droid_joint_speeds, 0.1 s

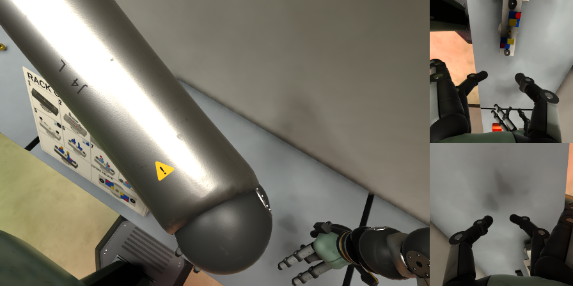R joints 115 77 -125 119 -79 0 -34, 403 -418 1003, -1 0 -100, -96 27 1, 30, tips 0 -25 145, 23 103 129, 0 23 147, -23 103 129. L joints 117 -14 -97 105 -69 21 30, 319 -157 1104, 1 -1 -100, 100 -1 1, 50, tips 0 34 145, 23 -98 133, 0 -33 147, -23 -102 130. Torso joints 828. Base. Camera 274 -121 1582, 37 10 -93, 51 -85 11

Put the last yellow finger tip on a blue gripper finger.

done
